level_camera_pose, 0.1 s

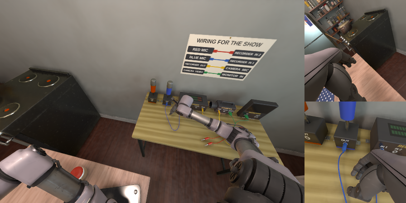R 160 704 493, -47 86 -18, 41 39 82, 26, tips 15 27 124, 22 68 126, 5 67 125, -11 40 66, -27 38 59. L -447 469 73, -3 100 9, 92 7 -40, 96, tips 15 12 123, 26 -105 124, 5 -106 125, -16 -106 122, -40 -102 103. Base. Head -46 49. Camera 780, 0 75 66, 100 0 0
R540676373453586482541539582026t500500500i500500500m500500500r500500500l500500500 L388617268497600509592507460096t500500500i500500500m500500500r500500500l500500500 B500500500 E500500

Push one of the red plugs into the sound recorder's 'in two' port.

R540676371461590482531531590026l500500499
